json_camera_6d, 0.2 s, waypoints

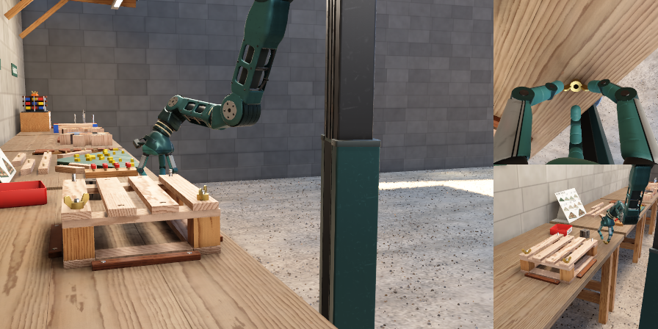R -272 58 1613, 0 99 13, 89 -6 46, 46, tips 0 -31 153, 27 16 153, -28 16 152. Base. Camera 306, 0 -99 -13
{"arm": {"position": [-0.272, 0.058, 1.613], "rotation": [-0.465, -0.110, 0.879, 0.885, -0.061, 0.461], "gripper": 0.046, "thumb": [0.000, -0.031, 0.153], "index": [0.027, 0.016, 0.153], "middle": [-0.028, 0.016, 0.152]}, "base": [0.000, 0.000, 0.000]}

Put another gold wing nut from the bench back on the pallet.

{"arm": {"position": [-0.271, 0.088, 1.617], "rotation": [-0.457, -0.111, 0.883, 0.889, -0.060, 0.453], "gripper": 0.037, "thumb": [0.000, -0.028, 0.153], "index": [0.025, 0.014, 0.153], "middle": [-0.025, 0.014, 0.152]}, "base": [0.000, 0.000, 0.000]}
